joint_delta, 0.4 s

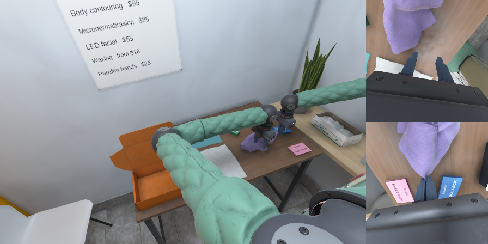R joints 73 68 -101 114 74 -68 -36, 620 -402 74, -2 3 -100, 100 -8 -2, 2. L joints 70 9 -96 102 68 -85 14, 579 -210 109, 0 0 -100, -99 -16 0, 44. Torso joints 811. Base. Camera 100 354 856, 74 -22 -64, -38 -92 -12

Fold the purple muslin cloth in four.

R494503511475579513442503 L482487514478489488610497 B500500500
